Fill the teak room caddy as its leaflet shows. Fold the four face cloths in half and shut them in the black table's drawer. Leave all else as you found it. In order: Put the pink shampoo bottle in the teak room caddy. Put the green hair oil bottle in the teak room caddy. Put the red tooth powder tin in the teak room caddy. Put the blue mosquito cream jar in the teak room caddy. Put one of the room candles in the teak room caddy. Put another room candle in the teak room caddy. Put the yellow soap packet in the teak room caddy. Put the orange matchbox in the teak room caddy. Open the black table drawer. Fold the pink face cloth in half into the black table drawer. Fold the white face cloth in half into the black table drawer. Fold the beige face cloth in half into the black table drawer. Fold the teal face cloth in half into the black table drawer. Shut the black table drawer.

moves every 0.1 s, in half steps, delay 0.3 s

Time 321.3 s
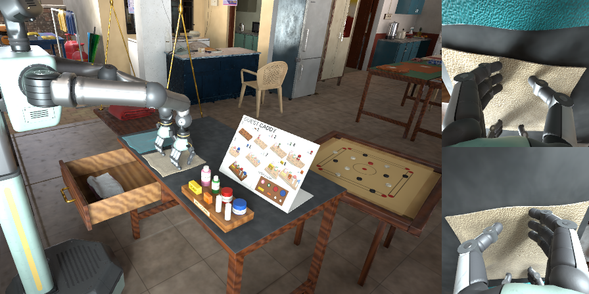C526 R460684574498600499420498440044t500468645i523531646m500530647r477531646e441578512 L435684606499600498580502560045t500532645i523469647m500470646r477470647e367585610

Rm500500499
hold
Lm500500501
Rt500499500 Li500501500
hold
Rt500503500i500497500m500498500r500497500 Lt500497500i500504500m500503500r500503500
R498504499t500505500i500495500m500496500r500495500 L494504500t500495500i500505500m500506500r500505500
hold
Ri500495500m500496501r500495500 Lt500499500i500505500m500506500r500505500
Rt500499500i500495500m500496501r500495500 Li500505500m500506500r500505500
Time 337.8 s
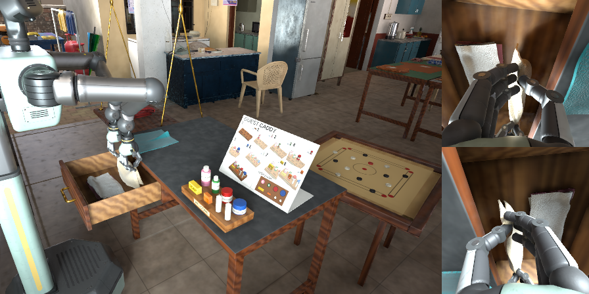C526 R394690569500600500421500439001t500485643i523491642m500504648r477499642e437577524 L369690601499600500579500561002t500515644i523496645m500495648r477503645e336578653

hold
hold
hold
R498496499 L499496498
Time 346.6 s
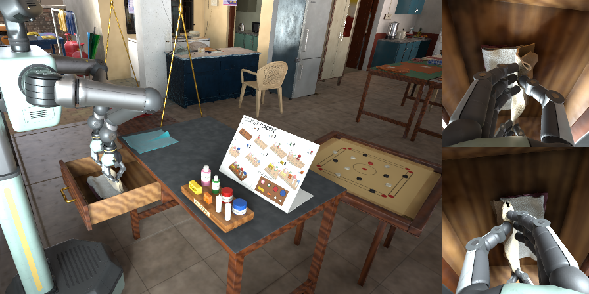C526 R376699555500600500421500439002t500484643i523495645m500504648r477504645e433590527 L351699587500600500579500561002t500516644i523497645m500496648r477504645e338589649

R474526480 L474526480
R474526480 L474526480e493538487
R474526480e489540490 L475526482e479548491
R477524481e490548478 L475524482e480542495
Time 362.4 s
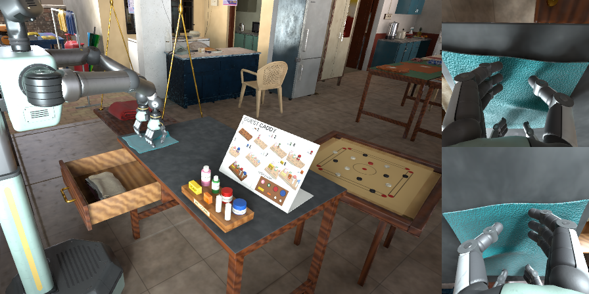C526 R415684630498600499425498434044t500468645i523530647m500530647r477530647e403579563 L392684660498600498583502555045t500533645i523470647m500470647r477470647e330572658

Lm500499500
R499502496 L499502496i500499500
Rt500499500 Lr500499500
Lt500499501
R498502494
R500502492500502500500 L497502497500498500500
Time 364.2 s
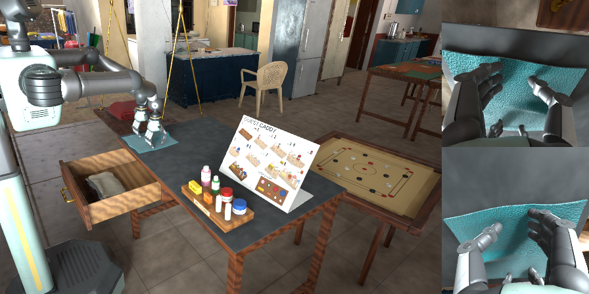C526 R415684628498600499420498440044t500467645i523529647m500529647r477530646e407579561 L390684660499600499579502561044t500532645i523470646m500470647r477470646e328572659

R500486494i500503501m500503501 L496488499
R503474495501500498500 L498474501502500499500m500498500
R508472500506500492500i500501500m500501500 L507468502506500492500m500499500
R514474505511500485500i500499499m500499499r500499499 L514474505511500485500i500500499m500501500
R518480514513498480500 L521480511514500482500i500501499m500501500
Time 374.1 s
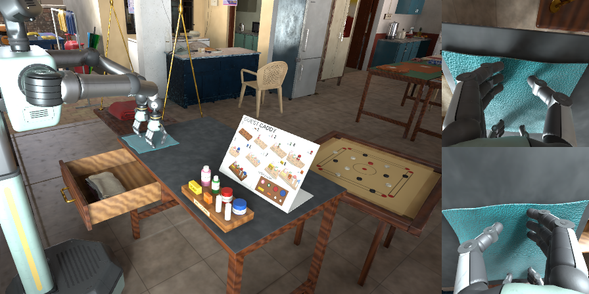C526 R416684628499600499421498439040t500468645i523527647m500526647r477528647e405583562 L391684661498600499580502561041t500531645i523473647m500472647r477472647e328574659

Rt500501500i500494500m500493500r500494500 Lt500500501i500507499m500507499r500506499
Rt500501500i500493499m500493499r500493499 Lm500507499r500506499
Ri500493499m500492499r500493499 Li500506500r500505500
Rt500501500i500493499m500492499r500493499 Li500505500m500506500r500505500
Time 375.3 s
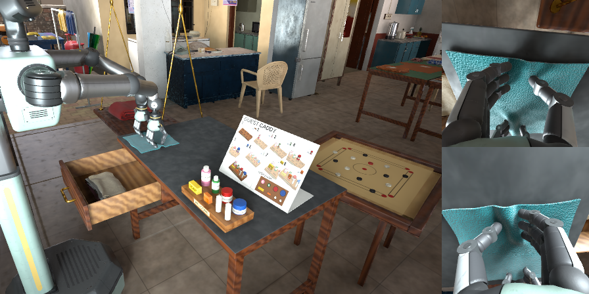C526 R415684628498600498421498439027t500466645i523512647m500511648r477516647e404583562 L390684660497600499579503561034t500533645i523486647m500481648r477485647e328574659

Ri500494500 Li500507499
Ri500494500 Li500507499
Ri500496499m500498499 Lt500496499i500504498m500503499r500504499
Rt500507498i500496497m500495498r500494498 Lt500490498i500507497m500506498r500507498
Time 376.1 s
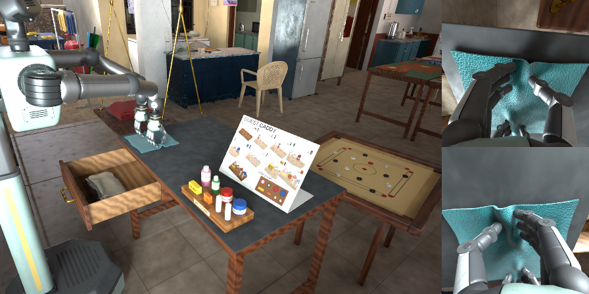C526 R415684628498600498421498439022t500468645i523503646m500508646r477513647e404583562 L390684660498600499579502561027t500530644i523493647m500485646r477491646e328574659

Ri500495499m500494499 Lt500493498i500507498m500505499r500505499
Ri500495499r500495499 Lt500493498i500507498m500505499r500505499
Rt500507498m500493499r500496500 Lt500492498m500505499
Rt500508498m500493498r500497500 Lm500505499
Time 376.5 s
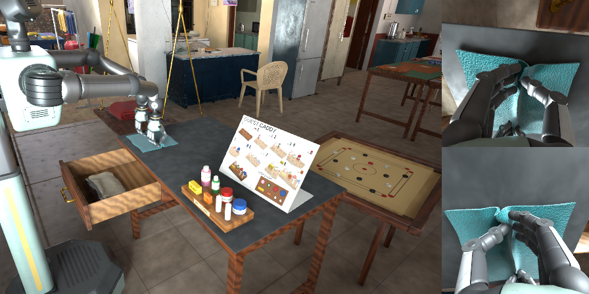C526 R416685628498600498421498439004t500481642i523497644m500503644r477504644e404583562 L391684661498600499579502561008t500518642i523501644m500492644r477500643e328574659

Rt500509498m500493498r500497500 Lt500492498m500505499r500503500
Rm500492497 Lt500492497m500506498
R501486496t500510497r500497499 L499488498t500491497r500504499
R501470496m500491497 L499470498m500506498
R498452494501502498500r500497499 L499452498501500498500m500506498
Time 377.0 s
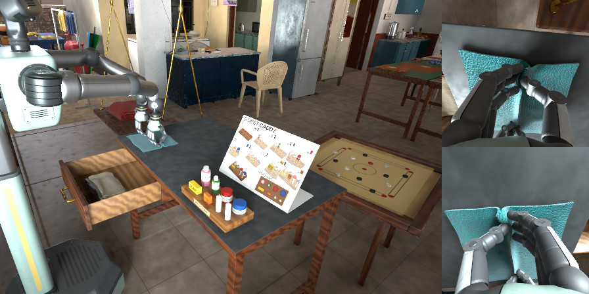C526 R415684628498600498421498439003t500481643i523496644m500502646r477500644e404583562 L390684661498600499579502561006t500518642i523504644m500494645r477502644e328574659

R498438492t500510496 L499438496t500492497m500507498r500503499
R498432492502500499500t500511496m500491496 L498432494501500498500
R496430493502500499500e517450494 L497430495r500503499
R496430491e514436492 L496430493m500508497
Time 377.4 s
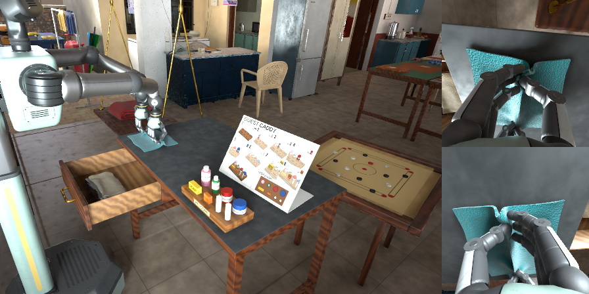C526 R416679628499600499421499439002t500481643i523495644m500501646r477498643e407579560 L391679661498600499580502561004t500515642i523506643m500494645r477504644e326571660

R495428487e512434489 L495428489t500493498
R494438483e511450487 L490440484500500500500
R491452480m500490496e507458488 L489452480m500509497e490466501
R486468471e516468481 L488468470t500493497e497464495
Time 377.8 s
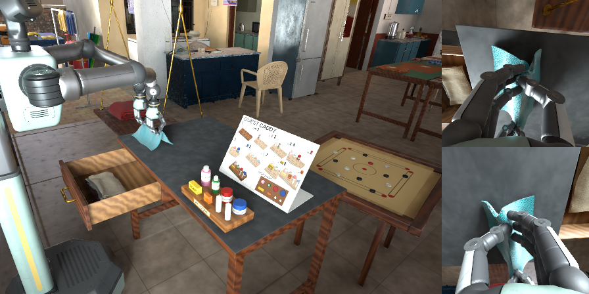C526 R415662627500600500421500439002t500481643i523495644m500501646r477497643e413564556 L390662660500600500580500561002t500514642i523506643m500494646r477507643e321560662

R484478461e524476473 L486478460e495476497
R482484447e528472464 L480482447t500492497e492488502
R478486438e531468459 L478484438e494490500
R474488430r500498500e533480454 L474488432
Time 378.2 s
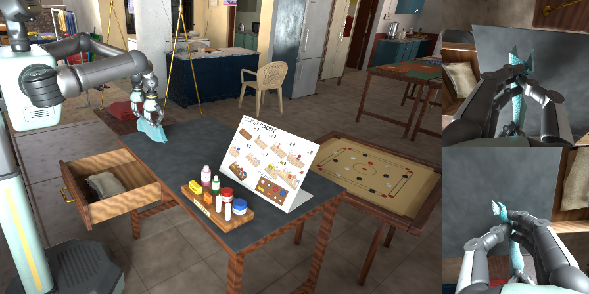C526 R413653622500600500421500439002t500481643i523495644m500501647r477497643e418556551 L388653655500600500580500560002t500513642i523506643m500494647r477507643e319553662

R473490427e533488452 L475490428m500510496e503488497
R475494428 L475492426e508478492
R476496430 L475494428e510482491
R476498432r500499499 L476498432e513492493
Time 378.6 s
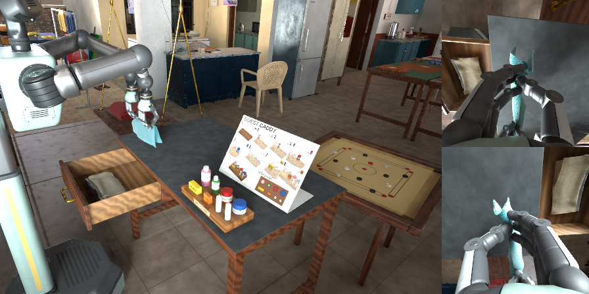C526 R408650611500600500421500439002t500481643i523495644m500501647r477497643e423551543 L383650644500600500580500561001t500512642i523506643m500493647r477507643e317552662

R474502432 L476502430
R473504428 L473504428
R472508425 L472508425
R472512425 L472512425
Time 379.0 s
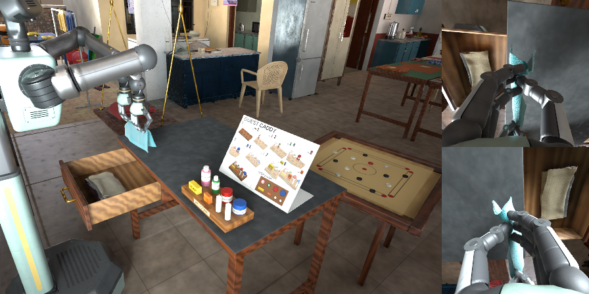C526 R402650594500600500421500439002t500481643i523495644m500501647r477496643e431549530 L377650627500600500580500561001t500512642i523506643m500493647r477507643e320548660

R473514428 L473514427
R477516436 L477516436
R479518443 L480518445
R483522459e504508491 L485520458
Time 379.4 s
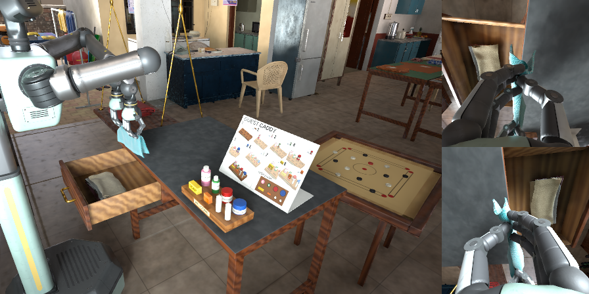C526 R396652578500600500421500439002t500481643i523495644m500501647r477496643e436551522 L371652611500600501580500561001t500512642i523506643m500493647r477507643e326550658

R487524474e503510497 L489522472
R492532486499500498500 L492534486
R496544491 L494546493e512528499
R497554497 L495552497e509534502
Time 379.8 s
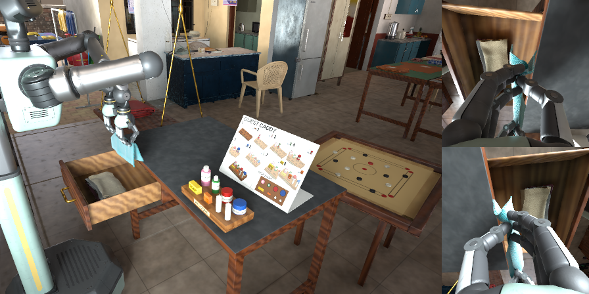C526 R393656568499600500421500439002t500481643i523495644m500501647r477496643e437553519 L368656600500600501580500561001t500512642i523506643m500493647r477507643e332554655

R498556499 L496556499e507552502
R495548497 L496548499
R496536499e501538504 L496536501
R498520499500500500500e503528497 L498518499
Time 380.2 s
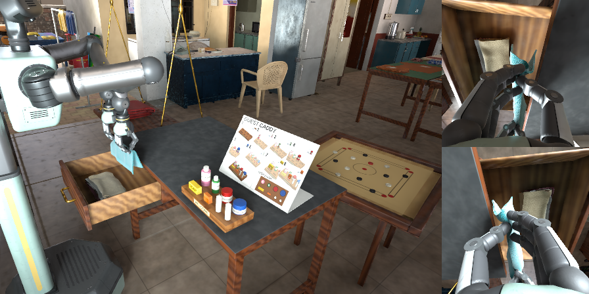C526 R392667566500600500420500439002t500481643i523495644m500501647r477496643e438561521 L367666599500600500580500560001t500512642i523506643m500493647r477507643e334562655

Re503516495
L499498498
hold
hold
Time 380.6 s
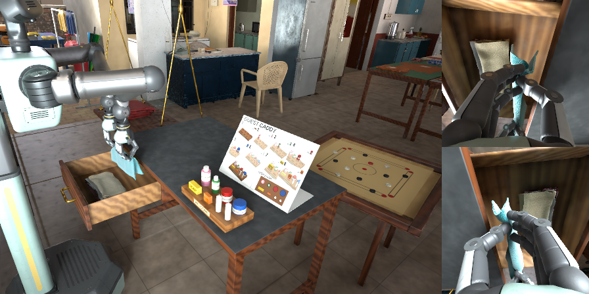C526 R392673566500600500420500440002t500481643i523495644m500501647r477496643e438566521 L367673599500600500580500560001t500512642i523506643m500493647r477507643e335566655

hold
R498498501
R499498502
hold
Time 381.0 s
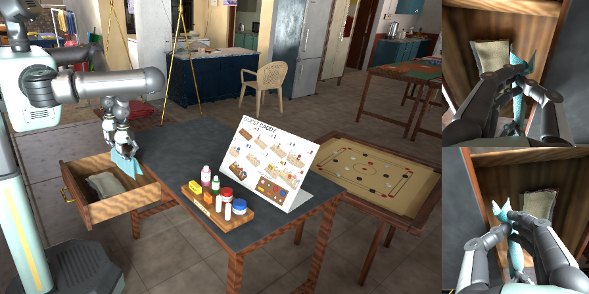C526 R392673566500600500420500439002t500481643i523495644m500501647r477496643e438567521 L367673599500600500580500560001t500512642i523506643m500493647r477507643e335566655

hold
hold
hold
hold
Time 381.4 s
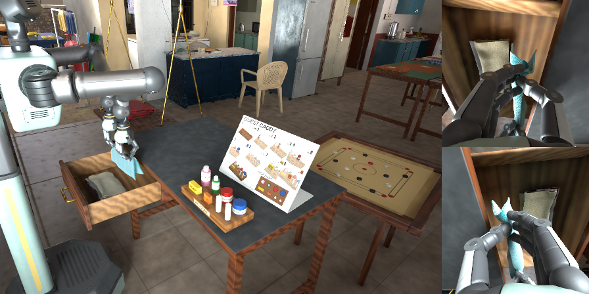C526 R392673567500600500420500439002t500481643i523495644m500501647r477496643e438567522 L367673599500600500580500560001t500512642i523506643m500493647r477507643e335566655

hold
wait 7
R495510497 L496510499
R493522496 L493522498
R490532492502498499500 L490532494
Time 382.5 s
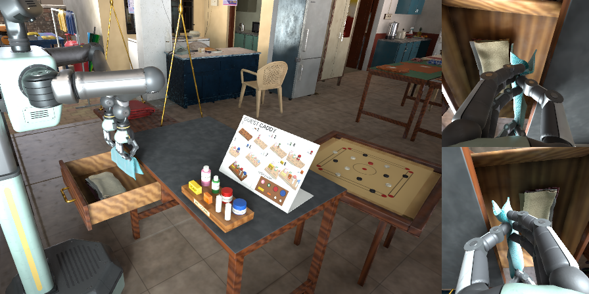C526 R392673567500600500420500439002t500481643i523495644m500501647r477496643e438567522 L367673599500600500580500560001t500512642i523506643m500493647r477507643e335566655

R487536491 L485536491499498498500
R484536486 L482536488
R479534483 L478534485
R472530480 L474528480
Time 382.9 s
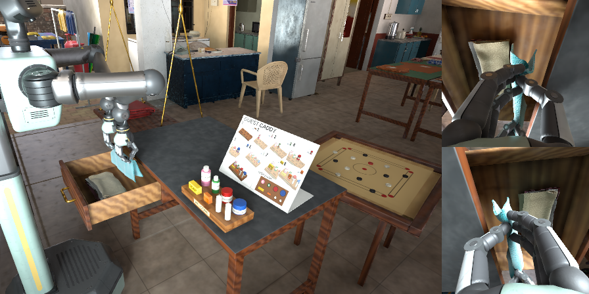C526 R390678566500600500421500439002t500481643i523495644m500501647r477496643e438570522 L366678599500600500580500560001t500512642i523506643m500493647r477507643e335570654

R469526477 L471524477
R469524477 L469524475
R471524477e492520510 L469526477
R471526477 L472526478
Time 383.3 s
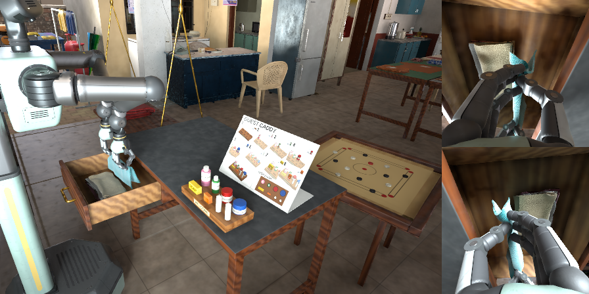C526 R386685563500600501421500439002t500481643i523495644m500501647r477496643e437576524 L361685596500600500579500561001t500512642i523506643m500493647r477507643e336576654

R472526478 L472526478
R472528478 L472528478
R472528478 L472528478
R474528480 L474528480e505526488
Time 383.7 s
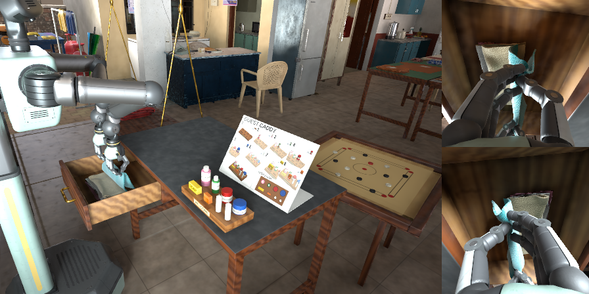C526 R380691558500600501421500439002t500481643i523495644m500501647r477496643e435582526 L355691591501600500579500561001t500512642i523506643m500493647r477507643e337582652

R474528480 L474528478e506524490
R474528478 L474528480
R472530478 L472528480
R474528480 L472528480
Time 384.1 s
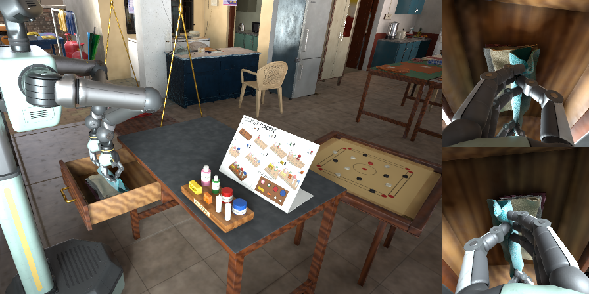C526 R373698553500600500421500439002t500481643i523495644m500501647r477496643e433590528 L349698586500600500579500561001t500512642i523506643m500493647r477507643e339590649

R472528480 L472528478
R474524480 L474524480
R477520481e489532497 L477520481e490532494
R479516485500498500500e491534488 L481516484e483534498
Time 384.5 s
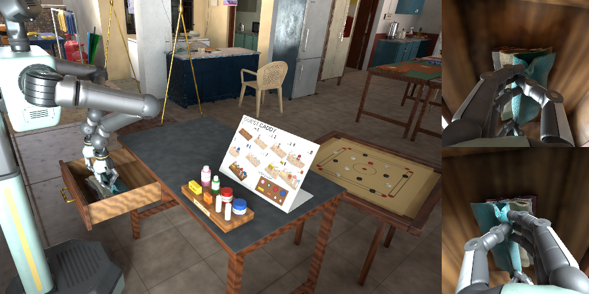C526 R368704549500600501421500439002t500481643i523495644m500501647r477496643e431596528 L344704582501600500579500561001t500512642i523506643m500493647r477507643e339595647

R484510488e494528485 L485510489e482528501
Re497514490 Lm500511495e488514501
hold
Lt500495498i500501500
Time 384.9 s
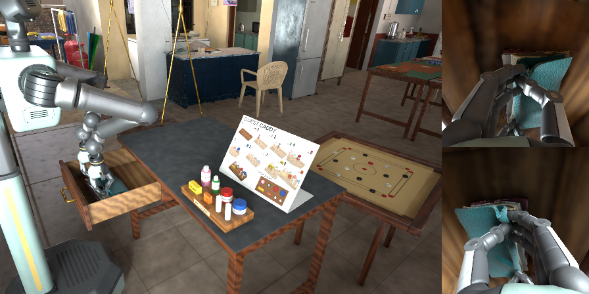C526 R363709546500600500421500439002t500481643i523495644m500501647r477496643e428603528 L339709578501600500579500561001t500512642i523507643m500493647r477508643e337603645

hold
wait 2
R498498499t500510497i500500499m500494497r500502501 L497500497t500498499i500497501m500505498r500497501
Rt500502499i500512502m500506499r500513503 Lt500506502i500485504m500494500r500485504
R495498497t500494501i500523502m500518500r500523503 L495498495t500515504i500477503m500487500r500474504
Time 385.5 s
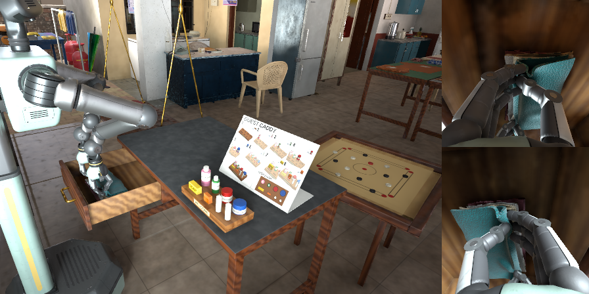C526 R363709545500600500421500439002t500481643i523495644m500501647r477496643e428605527 L338709578501600500579500561000t500509641i523508643m500497646r477508643e335605645

R495498495499500498500t500490501i500526502m500522500r500526502 Lt500517503i500475502m500482500r500472502
R495498495t500490502i500520501m500518500r500518501 L495498495501502502500t500514503m500482501r500480501
R495498497t500494501i500512501m500511500r500511501 L495498495t500508501i500486501r500488500
R497498497 L497498495
